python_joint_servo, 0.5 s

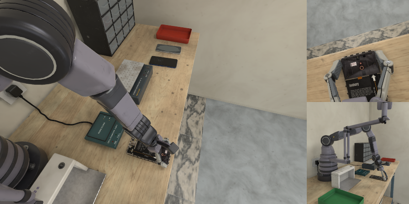R joints 61 66 100 -132 18 -21, 210 -481 19, 0 -49 -87, -100 1 0, 65. Camera 50 -479 556, 56 17 -81, 29 -96 0
arm.servo_j([1.071, 1.155, 1.744, -2.298, 0.317, -0.367])
arm.gripper.move(0.065)

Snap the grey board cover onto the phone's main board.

arm.servo_j([1.074, 1.150, 1.746, -2.303, 0.309, -0.363])
arm.gripper.move(0.061)
